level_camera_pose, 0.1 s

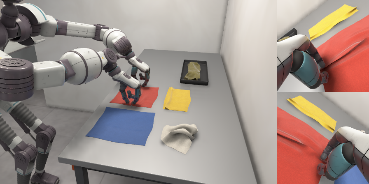R -40 556 1023, -1 100 1, 97 1 -24, 3, tips 22 41 151, 24 75 152, 9 54 89. L 14 557 1235, -1 100 0, -97 -1 24, 3, tips 22 -41 150, 24 -74 152, 9 -54 89. Base. Camera 1435, 0 44 90, 100 0 0
R490639506499600501597501476003t500500500i500500500m500500500 L503639559499600500403499524003t500500500i500500500m500500500 B500500500

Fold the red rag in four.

R490640506497600501597503477000t500504499i501495499m500500496 L503640559498600500403498525000t501493499i501507498m500500496
